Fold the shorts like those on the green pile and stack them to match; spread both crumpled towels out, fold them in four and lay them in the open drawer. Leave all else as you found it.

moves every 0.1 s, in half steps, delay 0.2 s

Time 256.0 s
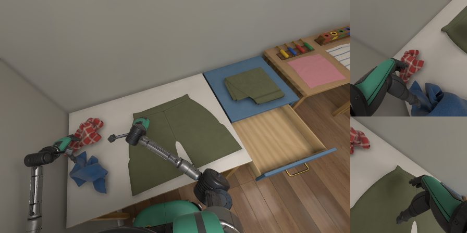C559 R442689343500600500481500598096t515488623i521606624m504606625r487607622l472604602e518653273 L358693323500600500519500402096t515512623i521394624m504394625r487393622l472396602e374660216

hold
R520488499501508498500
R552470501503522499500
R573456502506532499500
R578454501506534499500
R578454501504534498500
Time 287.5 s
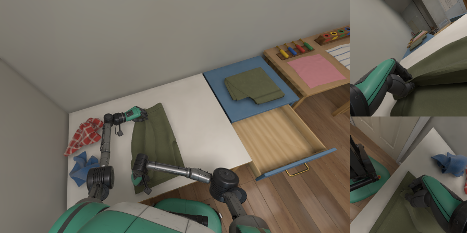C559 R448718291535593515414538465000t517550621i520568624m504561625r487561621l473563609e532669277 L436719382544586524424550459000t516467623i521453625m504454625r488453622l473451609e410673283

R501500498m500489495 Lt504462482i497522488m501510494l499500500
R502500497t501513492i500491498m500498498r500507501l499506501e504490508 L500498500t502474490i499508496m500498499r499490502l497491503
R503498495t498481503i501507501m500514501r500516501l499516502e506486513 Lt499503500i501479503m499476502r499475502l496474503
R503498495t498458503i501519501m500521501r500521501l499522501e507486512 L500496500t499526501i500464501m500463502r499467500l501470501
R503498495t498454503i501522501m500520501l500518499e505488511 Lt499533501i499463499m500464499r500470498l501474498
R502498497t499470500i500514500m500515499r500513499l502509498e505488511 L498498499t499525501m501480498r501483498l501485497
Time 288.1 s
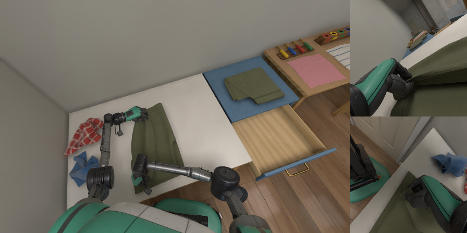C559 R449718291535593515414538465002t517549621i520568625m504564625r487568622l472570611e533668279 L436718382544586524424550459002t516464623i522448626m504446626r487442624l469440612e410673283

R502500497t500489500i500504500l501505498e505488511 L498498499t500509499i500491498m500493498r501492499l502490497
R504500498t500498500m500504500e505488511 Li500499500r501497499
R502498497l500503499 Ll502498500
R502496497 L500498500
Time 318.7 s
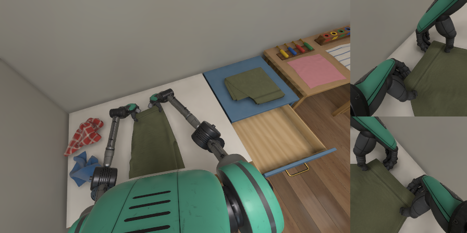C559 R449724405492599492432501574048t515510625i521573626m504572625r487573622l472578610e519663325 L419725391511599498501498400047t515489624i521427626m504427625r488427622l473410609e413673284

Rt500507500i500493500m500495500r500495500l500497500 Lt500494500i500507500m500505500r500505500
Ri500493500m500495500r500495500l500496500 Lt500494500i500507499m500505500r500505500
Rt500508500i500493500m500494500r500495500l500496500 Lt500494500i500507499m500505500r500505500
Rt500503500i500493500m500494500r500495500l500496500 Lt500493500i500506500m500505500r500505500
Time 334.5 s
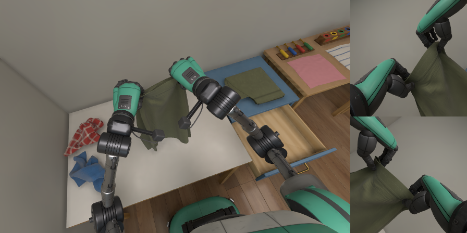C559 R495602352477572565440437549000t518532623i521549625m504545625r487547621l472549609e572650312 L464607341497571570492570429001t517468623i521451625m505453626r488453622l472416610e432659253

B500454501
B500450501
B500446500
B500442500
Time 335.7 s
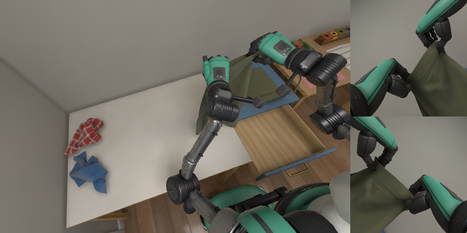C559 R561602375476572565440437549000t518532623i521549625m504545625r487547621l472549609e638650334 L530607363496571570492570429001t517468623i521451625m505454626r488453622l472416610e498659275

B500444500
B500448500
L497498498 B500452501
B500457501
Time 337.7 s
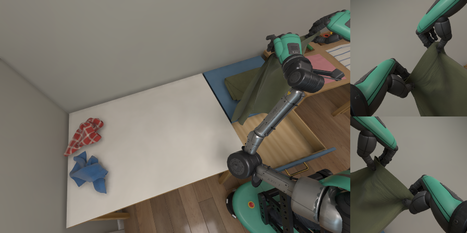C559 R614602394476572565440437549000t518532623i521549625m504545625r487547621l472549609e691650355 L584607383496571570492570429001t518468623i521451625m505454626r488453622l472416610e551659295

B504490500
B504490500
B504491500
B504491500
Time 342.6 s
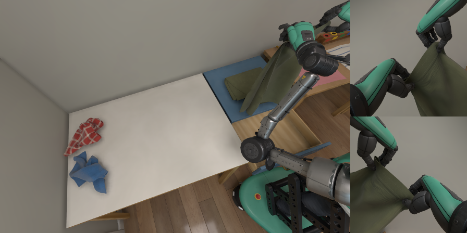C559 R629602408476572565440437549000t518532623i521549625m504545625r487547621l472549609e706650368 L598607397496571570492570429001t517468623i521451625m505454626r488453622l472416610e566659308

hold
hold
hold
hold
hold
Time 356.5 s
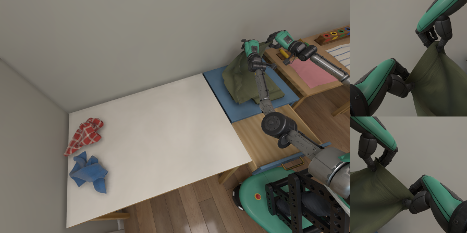C559 R622666474468564569451426546000t518532623i521550625m504545625r487547621l472549609e700658363 L590667464488565575480572433001t518468623i521450625m505454626r488453622l472416610e588652328

R487456491494500501500 L481454490493500500500
R488458492493500500500 L481454490492500502500
R489458495493500500500 L481454490493500503500
R487460494493500500500 L481454490494502501500
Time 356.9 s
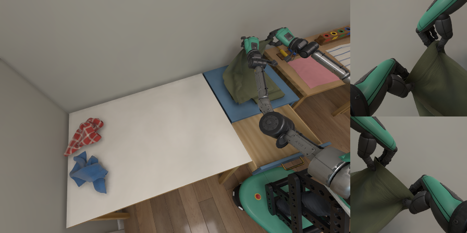C559 R620660473467566567451427548000t518532623i521550625m504545625r487547621l472549609e700656364 L588662463487568572480570431001t518468623i521450625m505454626r488453622l472416610e584650327

R476462489 L470460487494500498500
R465464484494502498500 L460464484494500498500
R460466481494502498500 L454468479494500498500
R458466480495500497500 L452466478494500498500
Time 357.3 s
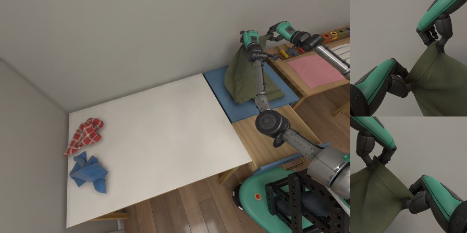C559 R616652472467569564451429551000t518532623i521550625m504545625r487547621l472549609e697652365 L583653461487571569480566428001t518468623i521450625m505454626r488453622l472416610e579645326

R460466481495500497500 L454466479494500498500
R463468483494500498500 L460466481494500498500
R478480490 L473476487
R493492496
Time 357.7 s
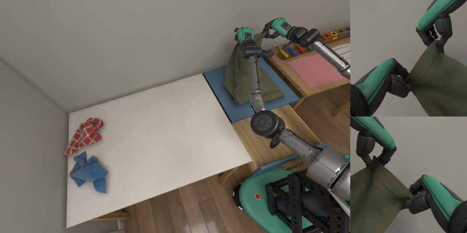C559 R607645468468573561450433555000t518532623i521550625m504545624r487547621l472549609e690647365 L574646457489575566481563425001t518468623i521451625m505454626r488453622l472416610e573641324

hold
hold
hold
hold
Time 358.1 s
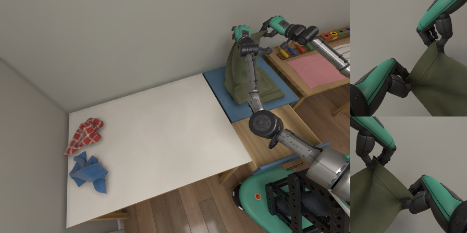C559 R604643466468574560450434556000t518532623i521550625m504545624r487547621l472549609e688645365 L571644455489576564481562424001t518468623i521451625m505454626r488453622l472416610e571640323

hold
hold
hold
hold
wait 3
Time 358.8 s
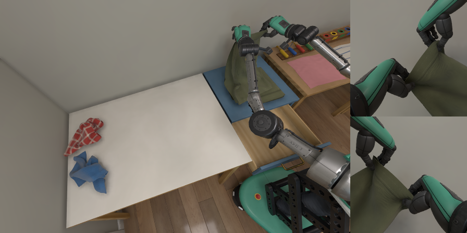C559 R604643466468574560450434556000t518532623i521550625m504545624r487547621l472549609e688645365 L571644455489576564481562424001t518468623i521451625m505454626r488453622l472416610e571640323

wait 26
R502514504504500501500 L499514504503500502500
R504530508506500502500 L500528507507500504500e503510499
R505538511508500503500 L501538510508500503500e504514498
R505536511508500503500e508510498 L501536510508498503500e507514500
R505538511508500503500e511506502 L502538508508498503500e511516502
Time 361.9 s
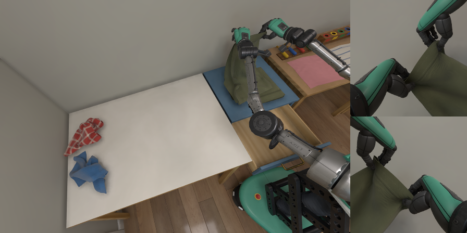C559 R604647467468572562450432554000t518532623i521550625m504545624r487547621l472549609e688647364 L571647456488574566480564426001t518468623i521451625m505454626r488453622l472416610e571641323

R508536510508500503500e506508499 L503534509508500503500e512514503
R513538509506500502500e505514496 L509536508506500502500
R518534509505500503500e508516496 L516536508506500502500
R522536510505500503500 L518536509505500503500
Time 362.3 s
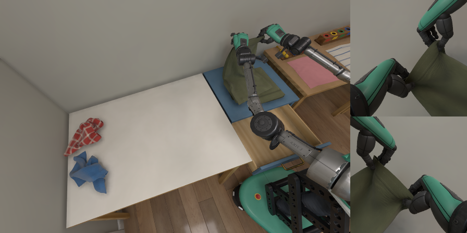C559 R605654470467568565452428550000t518532623i521550625m504545625r487547621l472549609e689649364 L572655459487570570479567429001t518468623i521450625m505454626r488453622l472416610e573644324

R522538510504500501500 L518536509505500503500
R521534509504500501500 L519536508
R519532508504500501500 L517534507503500502500
R514520504 L509520504
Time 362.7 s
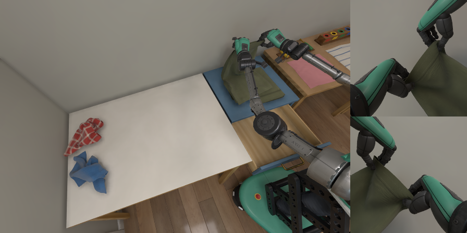C559 R609662472466565568452426547000t518533623i521550625m504545625r487547621l472549609e691652363 L576662461486567573478570432001t518468623i521450625m505454626r488453622l472416610e577646325

L502506501
hold
hold
hold
hold
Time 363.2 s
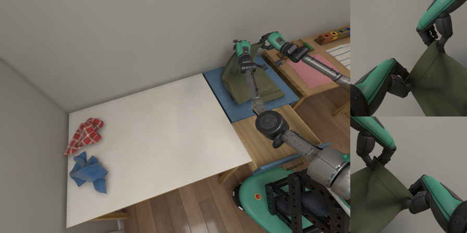C559 R611665473466564569453425546000t518533623i521550625m504545625r487547621l472549609e691653363 L578666462486566574477570432001t518468623i521450625m505454626r488453622l472416610e579647326

hold
R500500500
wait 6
R504480501 L503480499
R509462501497502501500 L504462501498498499500
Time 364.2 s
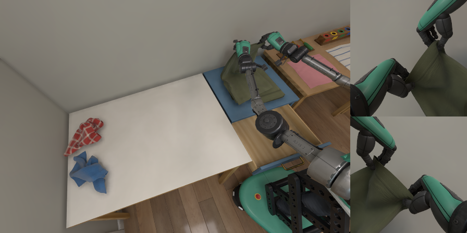C559 R611666473466564569453425546000t518533623i521550625m504545625r487547621l472549609e691653363 L578666462486566574477570432001t518468623i521450625m505454626r488453622l472416610e579647326

R512454500 L507454500
R510454499497500498500 L507456500498500499500
R509454501 L506456499496500499500
R511456502498500499500 L507456500
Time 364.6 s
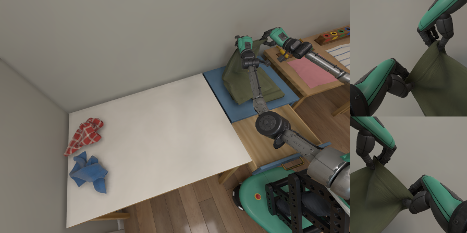C559 R612659473466565568453426548000t518533623i521550625m504545625r487547621l472549609e694652364 L579659462486567573478570432001t518468623i521450625m505454626r488453622l472416610e580648326

R522472507 L518472505
R534490510498500499500 L531488511
R542498513 L539498514500500500500
R540500512 L537500512
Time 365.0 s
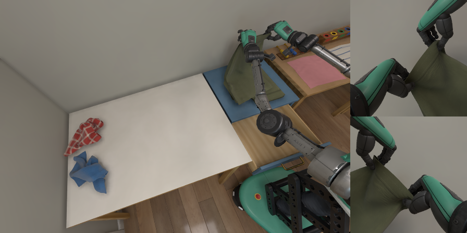C559 R615652474466566567452427549000t518533623i521550625m504545625r487547621l472549609e697649367 L582653463486568572479569430001t518468623i521450625m505454626r488453622l472416610e581646327

R524514506502500501500 L520514506
R507528500 L504528498502500501500
R498536496502500501500 L494538494503500502500
R496534495504500501500 L493538496
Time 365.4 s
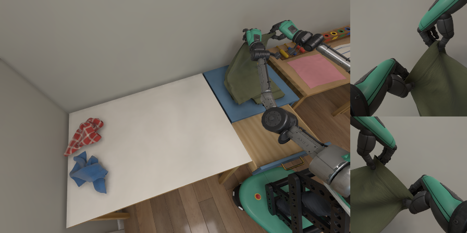C559 R622654476466566567452427548000t518533623i521550625m504545625r487547621l472549609e703650368 L588654465486568572479569430001t518468623i521450625m505454626r488453622l472416610e586646330

R498536496504500501500 L495538497504500501500
R499532497 L496534495
R499520497502500501500 L496522495
L497508498
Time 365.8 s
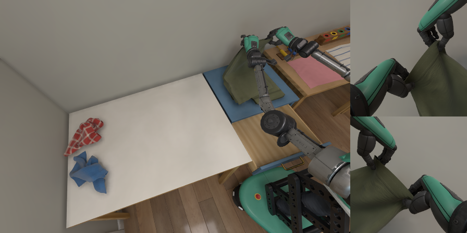C559 R621662475466564568453425547000t518533623i521550625m504545625r487547621l472549609e701654365 L588662464486566574478570433001t518468623i521450625m505454626r488453622l472416610e586649328

hold
hold
hold
hold
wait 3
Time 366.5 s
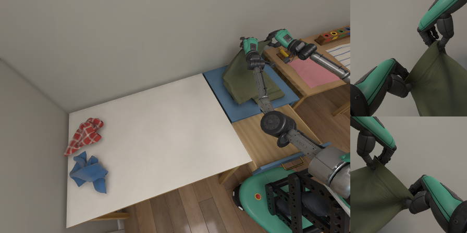C559 R620664475465564569453425546000t518533623i521550626m504545625r487547621l472549609e700655365 L587664464486566574478571433001t518467623i521450625m505454626r488453622l472416610e586650328

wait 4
R508506488500502500500 L506508487499500502500
R514516475499502502500 L511516476
R518520469 L513520470501502503500
R518516469501502503500 L514518471501502503500
R518518466 L515520469
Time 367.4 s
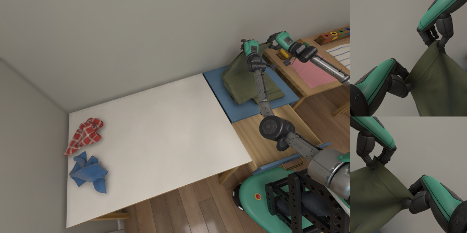C559 R622666472466564568454425547000t518533623i521550625m504545625r487547621l472549609e702659362 L589667461486566573477570432001t518467623i521450625m505454626r488453622l472416610e586654326

R516520465 L515520467
R516518465 L513520466499500502500
R517518463 L513520466
R517518463499502502500 L512520463
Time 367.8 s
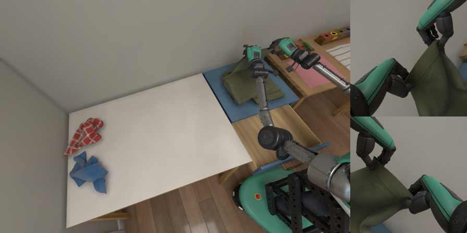C559 R625671465465564569455424547000t518533623i521550626m504545625r487547621l472549609e706668357 L592671454486566574476570433001t518467623i521450626m505454626r488453622l472416610e587663320

R517518463 L514520464
R517518463 L513518466499502502500
R516520465e523526472 L513520466
R515522467e519524472 L512524467
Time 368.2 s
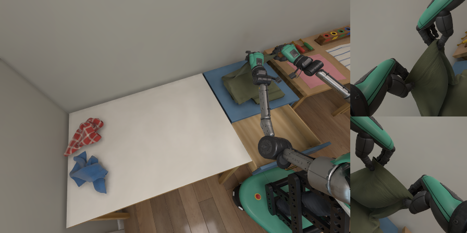C559 R628675457466564569456424548000t518533623i521550626m504545625r487547621l472549609e710676350 L595675447485566573476570432001t518467623i521450626m505454626r488453622l472416610e588671313

R512524467499502502500e514524468 L511528469
R511526469e509522468 L510526471501500503500
R511528469e508522467 L508528469
R511526469 L508528469
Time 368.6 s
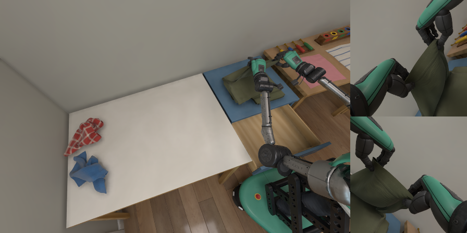C559 R631680450466564569456424549000t518533623i521550626m504545625r487547621l472549609e714681343 L597681440485566573475569432001t518467623i521450626m505454626r488453622l472416610e588677306

R511526469 L508528469500502500500
R511526469 L508526469
R511526469501500503500 L510528471
R511526469 L510528471499500502500
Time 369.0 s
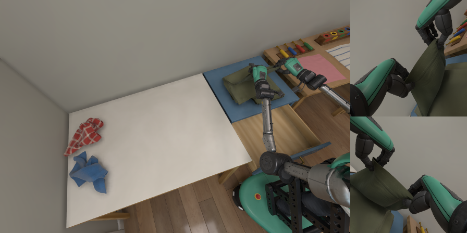C559 R633686443466564569457424549000t518533623i521550626m504545625r487547621l472549609e715685336 L599686434486566574474569433001t518467623i521450626m505454626r488453622l472416610e590682299

R511526469 L510528471
R510530471498502499500 L509528472
R508530474 L509532472498500499500
R508532474497500501500 L508534474
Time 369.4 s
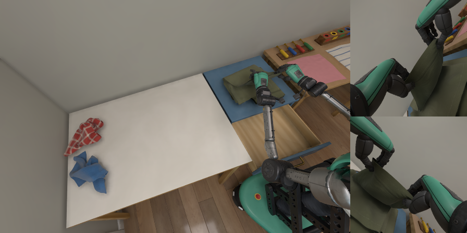C559 R635692437465563569457424549000t518533623i521550626m504545625r487547621l472549609e717689328 L601693427485566573473569433001t518467623i521450626m505454626r488453622l472416610e591685293

R509532475497500501500 L508534474496500499500
R509532475 L509532475
R509530475498500499500 L508532474
R508530474 L508534474498500499500
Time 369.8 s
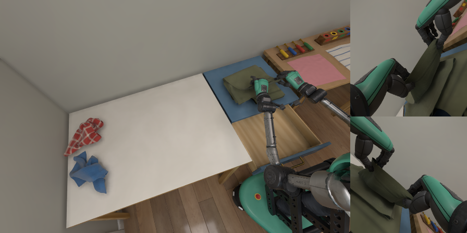C559 R637699431466565568457425550000t518533623i521550626m504545625r487547621l472549609e717691321 L603700422485568572474568431001t518467623i521450626m505454626r488453622l472416610e593688287

R508530477498500499500 L506532476
R505520484 L504520486
hold
L500500500
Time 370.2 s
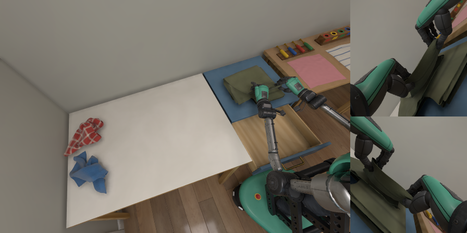C559 R638706426466566567457425551000t518533623i521550626m504545625r487547621l472549609e717693315 L604706416486568572474567431001t518467623i521450626m505454626r488453622l472416610e595690282

hold
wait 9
R505504496 L504504498
R510508492 L509510494
R513510492 L511512490
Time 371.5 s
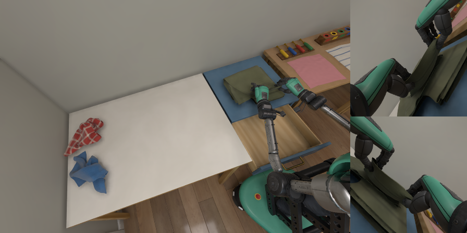C559 R638706426466566567457426551000t518533623i521550626m504545625r487547621l472549609e717693314 L604707416486568572474567431001t518467623i521450626m505454626r488453622l472416610e595690281

R513510492 L511512490
hold
R503502499
hold
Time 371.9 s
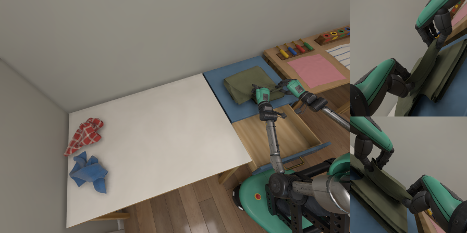C559 R640708424466566567457425551000t518533623i521550626m504545625r487547621l472549609e718693312 L606709414486568572474567431001t518467623i521450626m505454626r488453622l472416610e597691279

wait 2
Rt502533484i497477488m501492495r500501501l499501501 L502500501t501468485i497523489m500509494r499499500
Rt500518493i499495497m500506499r499510502l496511502 Lt499483494i499504498m499495499r498488502l500501500
Rt498493501i500518501m500526503r499527502l498525502 L500500500t497507501i500481502m498474502r499478501
Rt498480502i500529501m500529502r500527501l500527500 Lt497520502i500472500m498471501r500469501
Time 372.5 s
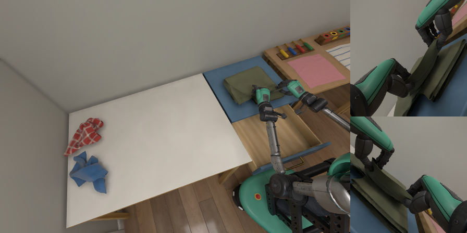C559 R640709424466566567457426551000t517533623i521550626m504545624r487548622l472549609e718693312 L606709414486568572474567431001t518467623i521450626m505453626r488452622l472416610e598691279

Rt498475502i499529499m501523500r501522499 L502500501498502499500t497524502i499473498m500478499r501478499
Rt499484500i499516498m501514498r501510498 Li500484498m500487498r500489499
Rt500495500i500504499m501507499l502506499 L502498501500500500500t500505500i500495499m500494499r501497498
hold
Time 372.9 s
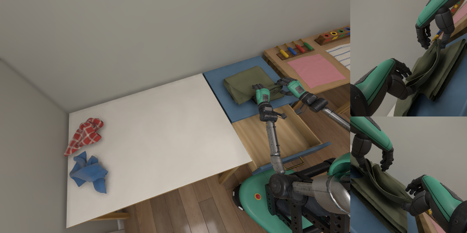C559 R641709424466566567457426551043t515518625i521577627m503574626r487576623l470577611e719693312 L606709414486569571474567430043t515482625i521425626m504425627r487423623l472417610e597691279

Rt500501500 Lt500498500
Ri500499500 Lr500499500
Rt500501500 Lt500499500
hold
hold
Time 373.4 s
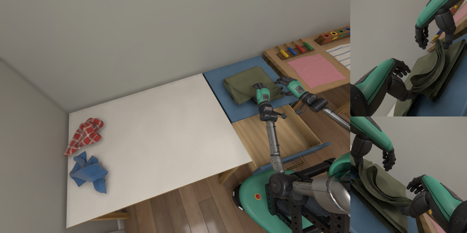C559 R640709424466566567457426551052t515513624i521580625m504580625r487580622l472583610e719693312 L607709414486569571474567430052t515487624i521419625m504419626r488419621l472417610e597691279

R501498498
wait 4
L499498497
hold
R501498496 L501500496
R504498491 L503500492
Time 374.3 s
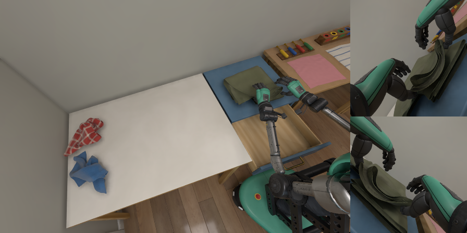C559 R640709424466566567457426551052t515513624i521580625m504580625r487580622l472583610e719693312 L607709414486569571474567430052t515487624i521419625m504419626r488419621l472417610e597691279

R506500487 L506500487
R505500484 L505500484
R505500484 L505500484
R504498486 L504498486
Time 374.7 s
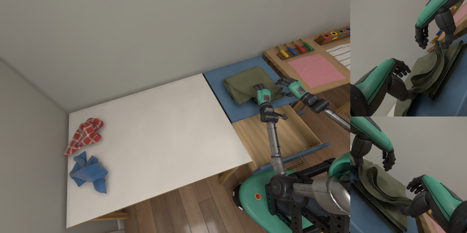C559 R641709422466566567457426551052t515513624i521580625m504580625r487580622l472583610e719693310 L607709412486569571474567430052t515487624i521419625m504419626r488419621l472417610e598691277

R507500483498500499500 L508500481
R510498471 L511498472497500501500
R514498461497500501500 L514498461
R516496458496500499500 L514496457498500499500
